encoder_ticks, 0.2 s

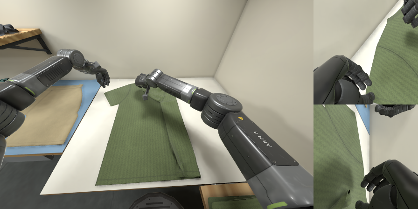R joints 91 4 -84 51 59 -36 -19, 754 51 57, 58 -14 -80, 41 90 14, 27, tips 15 26 124, 21 68 126, 4 68 125, -12 68 122, -28 69 110. L joints 101 36 -85 53 89 -59 -3, 722 283 103, 0 0 -100, -94 34 1, 12, tips 15 -34 124, 21 -60 126, 4 -60 125, -12 -61 122, -28 -63 109. Torso joints 187. Base. Head -3 35. Camera 162 -3 472, 71 -4 -70, -5 -100 1
3084,2096,1097,2624,2719,1643,1836,27,15,26,124,21,68,126,4,68,125,-12,68,122,-28,69,110,3200,2455,1079,2649,3064,1375,2013,12,15,-34,124,21,-60,126,4,-60,125,-12,-61,122,-28,-63,109,187,0,0,2048,2014,2451

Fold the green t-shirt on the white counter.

3100,2108,1104,2656,2714,1616,1853,27,15,26,124,21,67,126,4,68,125,-12,68,122,-27,70,110,3199,2455,1079,2648,3064,1375,2012,12,15,-34,124,21,-60,126,4,-60,126,-12,-61,122,-28,-63,109,187,0,0,2048,2014,2452
